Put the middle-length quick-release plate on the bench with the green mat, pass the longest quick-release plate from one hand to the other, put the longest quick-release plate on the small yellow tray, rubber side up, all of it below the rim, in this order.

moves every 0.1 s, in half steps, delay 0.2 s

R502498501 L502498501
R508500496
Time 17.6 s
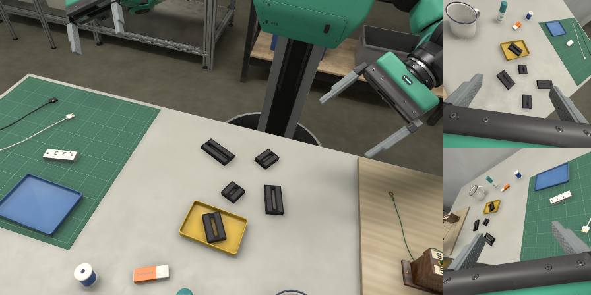C549 R437593404525549417410544500110e435616527 L561588341429565472444473578110e669612371

R514502488
R528506471500498503500
R544512453502496507500
R558516438503494510500
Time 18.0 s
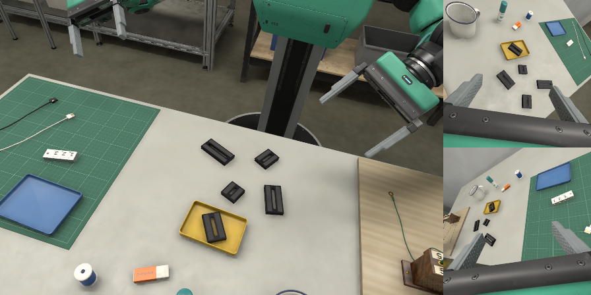C549 R439594401525550417410544500110e435615526 L561588341429565472444473578110e669612371

R565518429503494512497e471484430
R567520426502492514500e482504408
R569522424502492514492e494522397
R570522422502492514500e507532389
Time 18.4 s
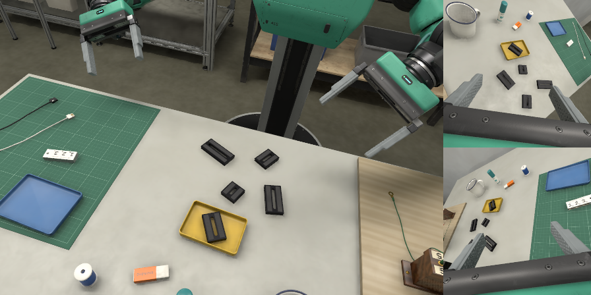C549 R451598387524554419407537497107e429611516 L561588341430565472444473578110e669612371

R570522422503492515491e516534384
R570522422503492515500
R570524422503492512492
R567524423503492512500
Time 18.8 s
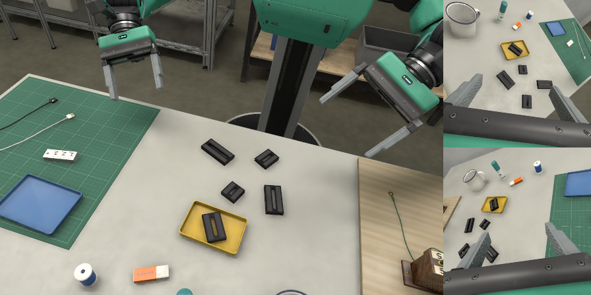C549 R465604370523558422404527492090e429616494 L561588341430565472444473578110e669612371

R567526423503492515491
R567526423503492515500
R567526423503492512492
R566528424503492512500
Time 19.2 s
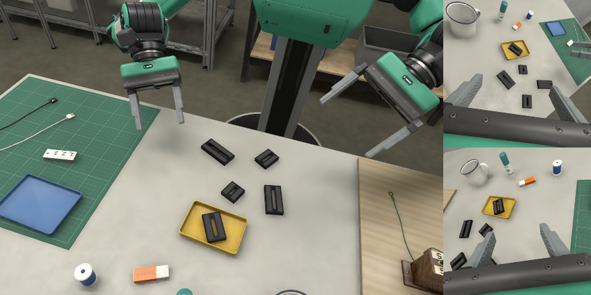C549 R480610353521563425402517486073e436621472 L561588341430565472444473578110e669612371

R564532423502492514495
R560534425503492515500
R560536425505494514500
R555536431501494511500
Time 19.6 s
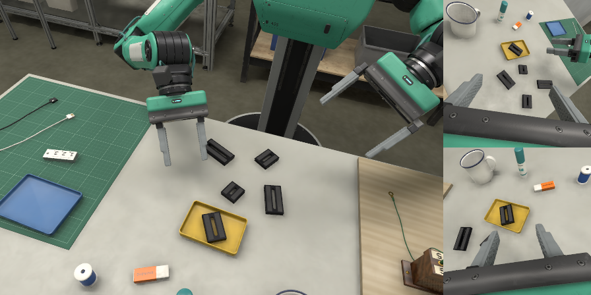C549 R494617337519567428402508481060e445622453 L561588341429565472444473578110e669612371

R544536443501494508500
R528530461
R515524477
R506512489
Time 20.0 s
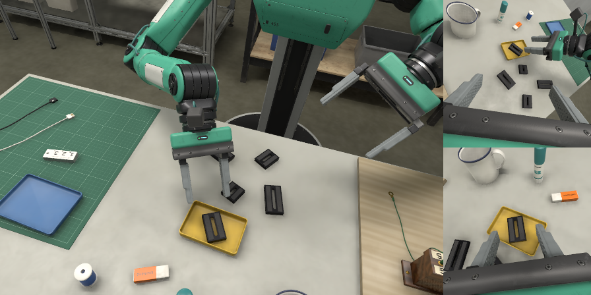C549 R505625322517570431403500476060e455622439 L561588341429565473444473578110e669612371

hold
R500498503
hold
hold
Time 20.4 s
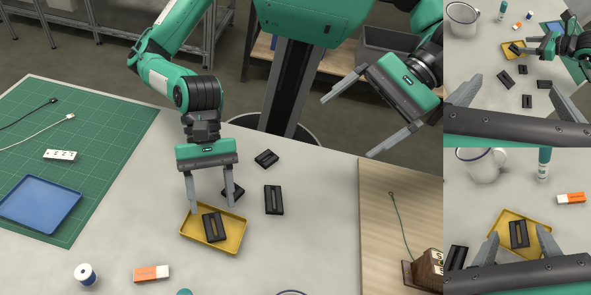C549 R506628320517570431403500476060e458622436 L561588341429565473444473578110e669612371

hold
hold
R499496504
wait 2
R499500502500500500496 L500498503
R501508496
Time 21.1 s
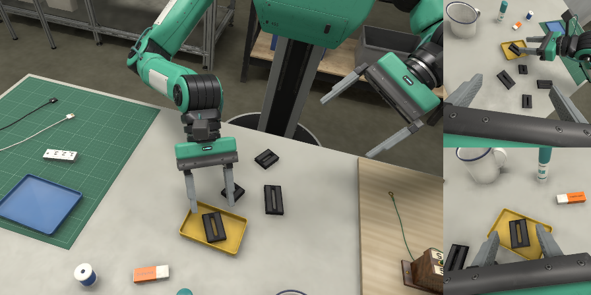C549 R506627320517570431403500476060e458622437 L561588341429565473444473578110e669612371

R503516490
R507528485
R506538482
R505538486
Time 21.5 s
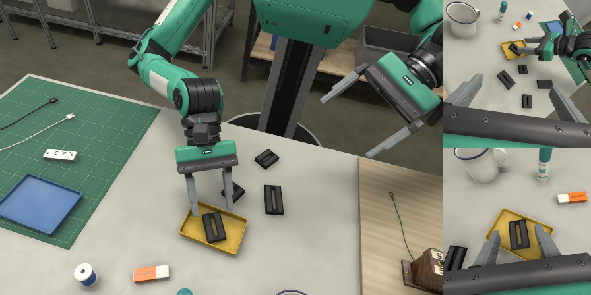C549 R506629320517570431403500476056e459623436 L561588341429565473444473578110e669612371

R503530492
R500520497
R499510502
R499502502
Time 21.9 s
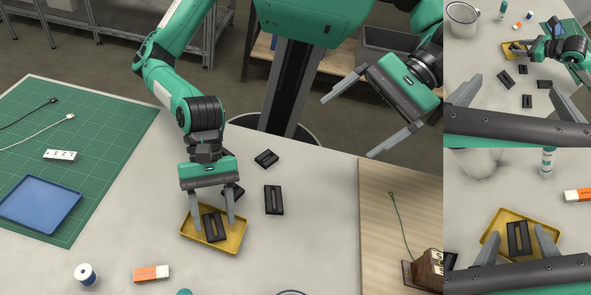C549 R507637316517570431403500476056e462625436 L561588341429565473444473578110e669612371

hold
hold
R500498503500500500468
hold
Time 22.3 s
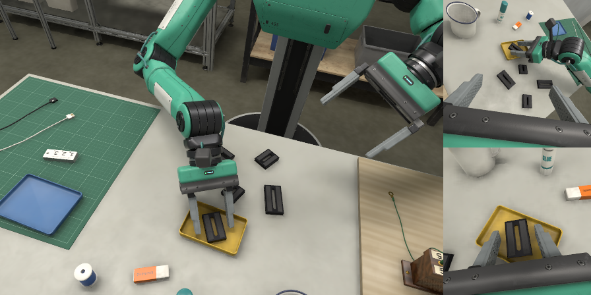C549 R507639316517570431403500476056e462625436 L561588341429565473444473578110e669612371

hold
hold
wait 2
R499490502
R498480503
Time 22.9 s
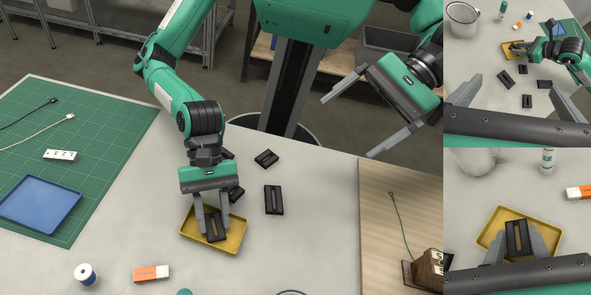C549 R507639316517570431403500476037e462625436 L561588341429565473444473578110e669612371

R497466508
R493456515500498500500
R486452527500488500500
R478458541500476500500
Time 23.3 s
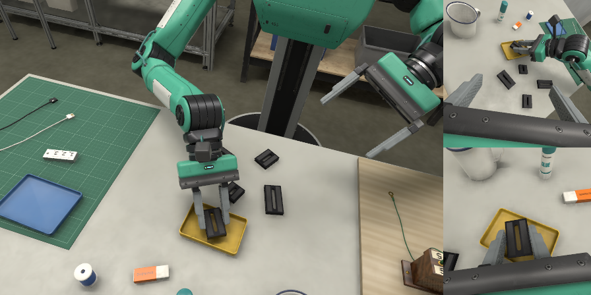C549 R507635316517570431403500476037e461624436 L561588341429565473444473578110e669612371

R471468554500468500500
R469478560500464500500e451490543
R467490563500464500500
R468502564500464500500
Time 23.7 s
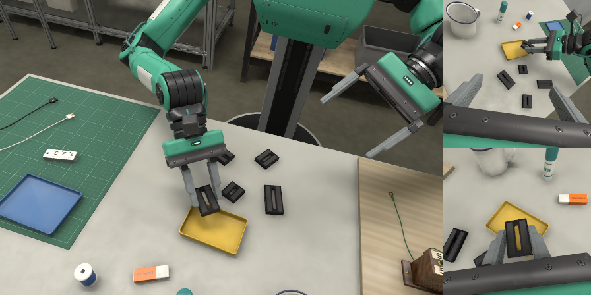C549 R502626325529570435409500459037e453620440 L561588341429565473444473578110e669612371

R469512560500466500500
R473518555500468500500
R477522546501472498500
R481526541501476498500
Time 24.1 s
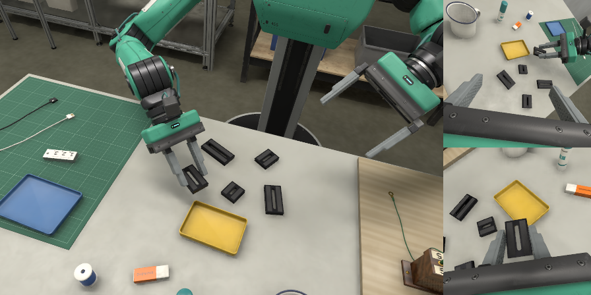C549 R496627336543570443420500440037e443619451 L561588341429565473444473578110e669612371

R483532532500484500500
R488536526500492500500
R491534518500496500500
R495526509
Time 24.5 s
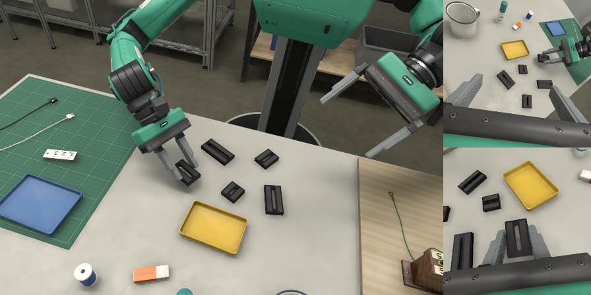C549 R491634346552570452432500427037e440619459 L561588341429565473444473578110e669612371

R499518504
R500510503
R500504503
hold
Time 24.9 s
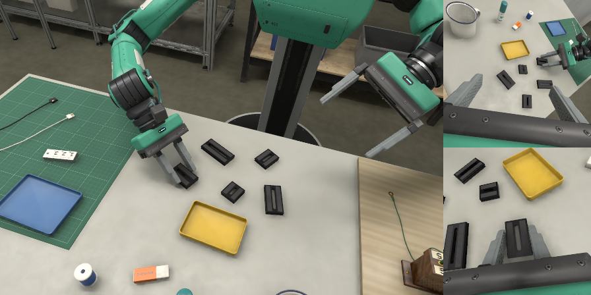C549 R490639347553570452433500426037e440621462 L561588341429565473444473578110e669612371

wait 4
R502498501
hold
hold
hold
R502498501500500500515
hold
hold
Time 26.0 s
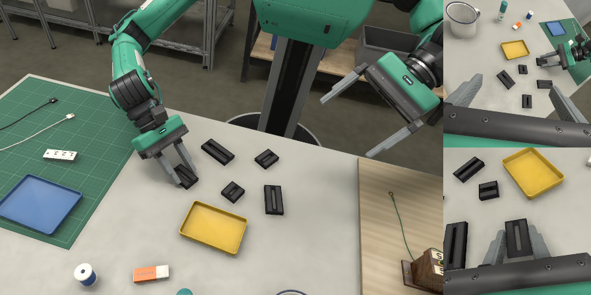C549 R490640347553570452433500426037e440622462 L561588341429565473444473578110e669612371

hold
R500494503
R500486503
R501470508
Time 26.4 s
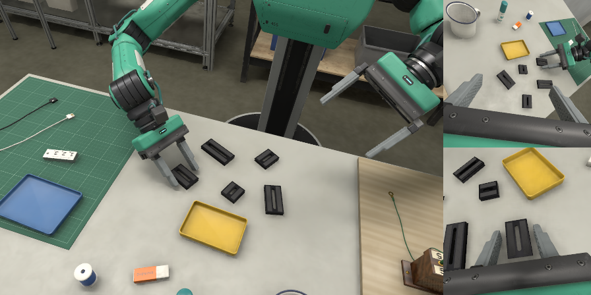C549 R491640347553570452433501426052e440622462 L561588341429565473444473578110e669612371

R504454518
R509442537502500504500
R516440561504500505500
R526450581505500506503
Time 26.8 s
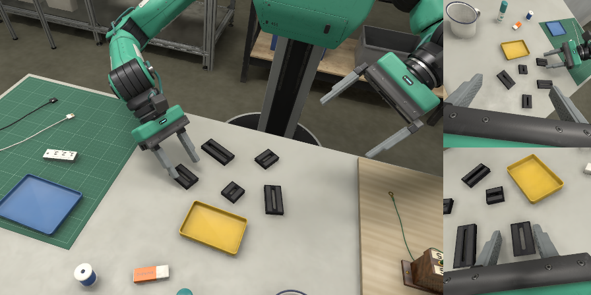C549 R491633350553570452433500426052e438620462 L561588341429565473444473578110e669612371

R531468594507500508500e480490540
R535492590507500508500
R536520571506498505500
R531532544
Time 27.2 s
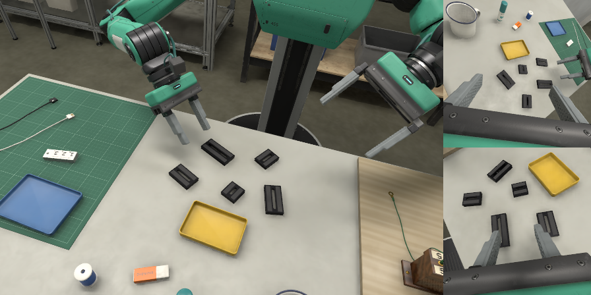C549 R496624367548575455432499426055e433616469 L561588341429565473444473578110e669612371

R521530519502500501500
R512520504502500501500
hold
hold
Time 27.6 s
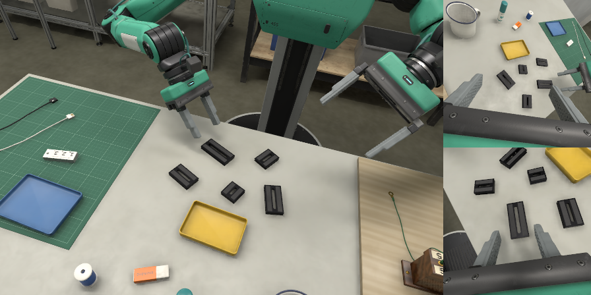C549 R502630374547577457432500426055e432617475 L561588341429565473444473578110e669612371

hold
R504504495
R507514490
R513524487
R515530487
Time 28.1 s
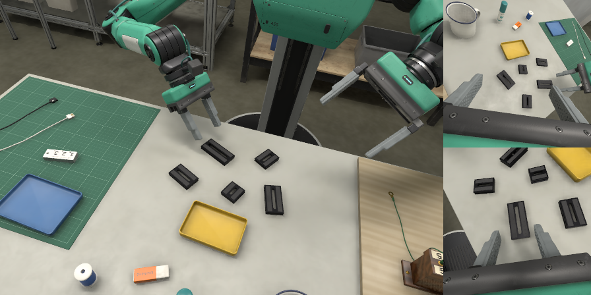C549 R503631374547577457433500426055e433618474 L561588341429565473444473578110e669612371

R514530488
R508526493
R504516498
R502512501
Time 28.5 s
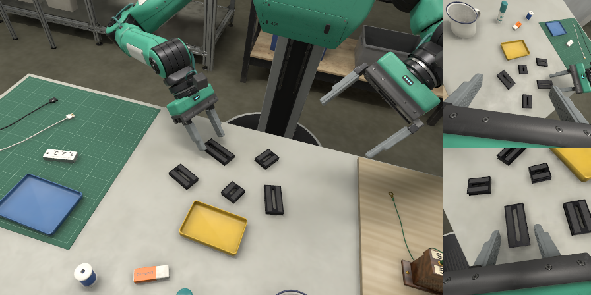C549 R505637371547577457433500426055e436621472 L561588341429565473444473578110e669612371

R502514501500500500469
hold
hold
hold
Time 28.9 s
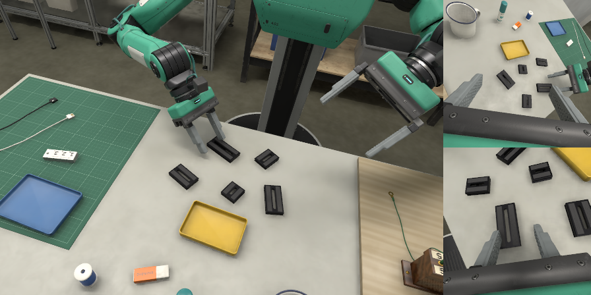C549 R506638371548576457433501426044e436622472 L561588341429565472444473578110e669612371

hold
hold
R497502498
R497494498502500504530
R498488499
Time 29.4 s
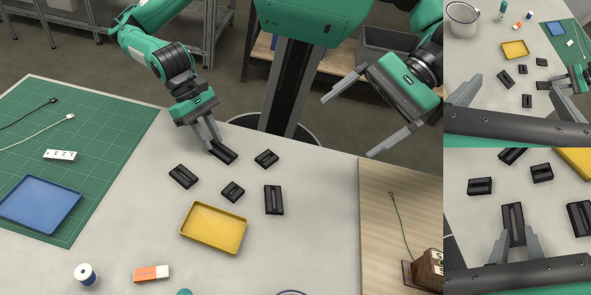C549 R506638371549576457433501426026e436622473 L561588341429565472444473578110e669612371

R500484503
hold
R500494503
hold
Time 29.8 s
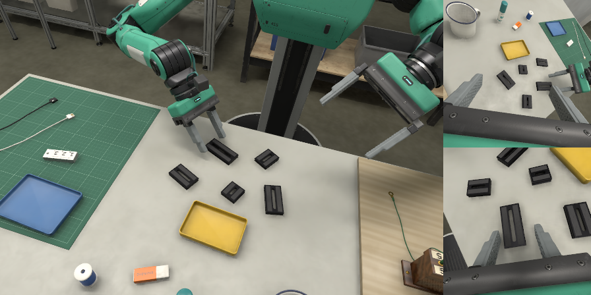C549 R506636370548577458433501426056e436621471 L561588341429565473444473578110e669612371

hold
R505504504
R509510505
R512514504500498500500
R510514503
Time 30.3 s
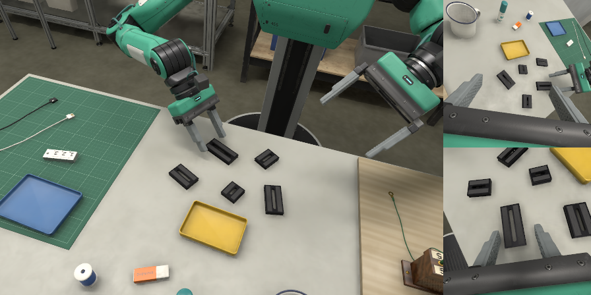C549 R506636370547577458433500426056e436621471 L561588341429565473444473578110e669612371

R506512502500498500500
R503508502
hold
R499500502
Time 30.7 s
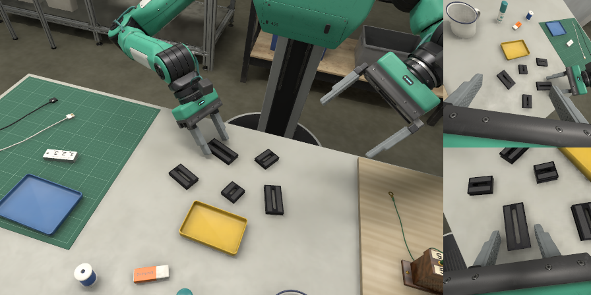C549 R508639371548577458434500425056e437623471 L561588341429565473444473578110e669612371

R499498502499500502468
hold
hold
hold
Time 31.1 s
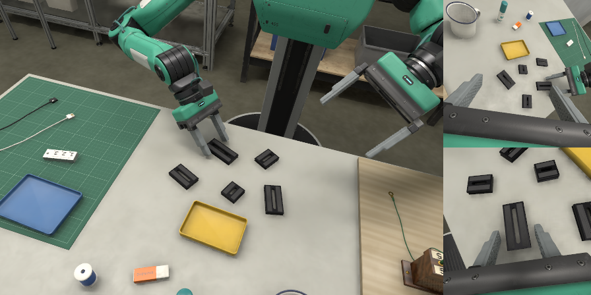C549 R508640371548577458434500425056e437623471 L561588341429565473444473578110e669612371

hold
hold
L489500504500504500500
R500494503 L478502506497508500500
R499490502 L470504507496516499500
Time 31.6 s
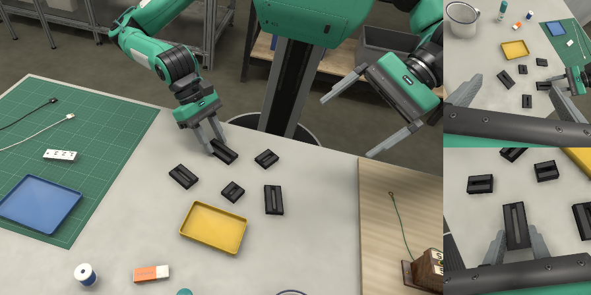C549 R508640371548577458434500425037e437623471 L561588341429565473444473579110e669612371

R500486500 L464504510493524500500
R502480501 L460504512493530500500
R503476500498498499500 L457506513493532500493
R501472498500496500500 L455508513491534498500
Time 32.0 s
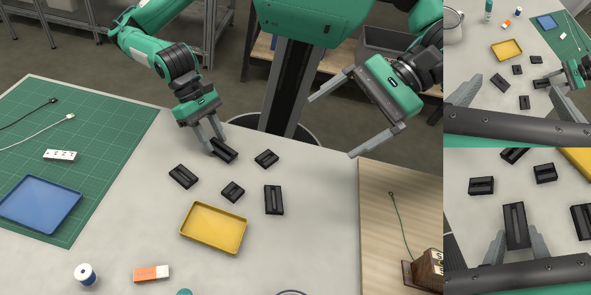C549 R508638371547577458434500425037e437622471 L555589342427565479454475585110e665613369

R501468496500494500500 L455508513490536500484
R500464493500492500500 L456508514490536500500
R501460488500490500500 L456508514491534498491
R501458483500490500500 L456510514491534498500
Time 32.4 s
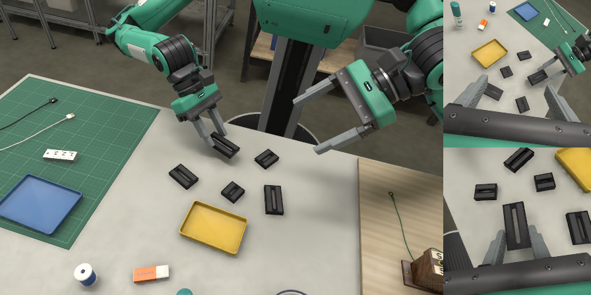C549 R508632370549577460437500423037e436620468 L544591345424565496480482596093e658613366

R501458478500490500500 L457512513493534500490
R501460478500490500500 L459512514492536501500
R501464478500492500500 L462512514490534500490
R501468478498492499500 L461514515491534498500
